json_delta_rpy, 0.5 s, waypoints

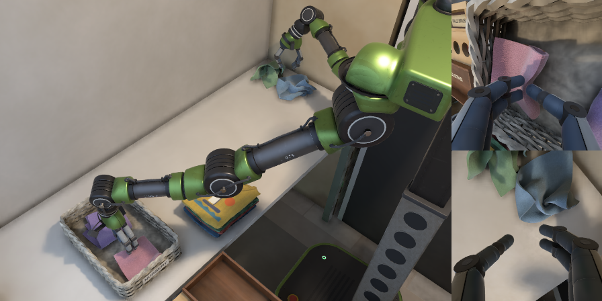R 629 -395 993, 0 0 -100, -75 -66 0, 37, tips 0 -28 146, 12 26 147, -12 26 147. L 534 613 889, -51 3 -86, 86 -6 -51, 1, tips 0 8 142, 12 -11 146, -12 -10 145. Base. Camera -140 978 2050, 44 -54 -72, -77 -64 1

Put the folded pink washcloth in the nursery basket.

{"right": {"position": {"x": -0.1, "y": 0.0, "z": 0.0}, "thumb": {"thumb_x": 0.0, "thumb_y": -0.1, "thumb_z": 0.0}, "index": {"index_x": 0.0, "index_y": -0.7, "index_z": -0.1}, "middle": {"middle_x": 0.0, "middle_y": 0.1, "middle_z": 0.0}}, "left": {"position": {"x": 30.2, "y": -2.1, "z": -20.2}, "rotation": {"roll": 1.4, "pitch": -5.1, "yaw": -0.1}, "grip": 0.00, "thumb": {"thumb_x": 0.0, "thumb_y": -22.2, "thumb_z": -13.3}, "index": {"index_x": 0.0, "index_y": 20.8, "index_z": -10.0}, "middle": {"middle_x": 0.0, "middle_y": 19.7, "middle_z": -9.9}}, "base": {"forward": 0.0, "left": -0.1, "turn_left": 0.0}}
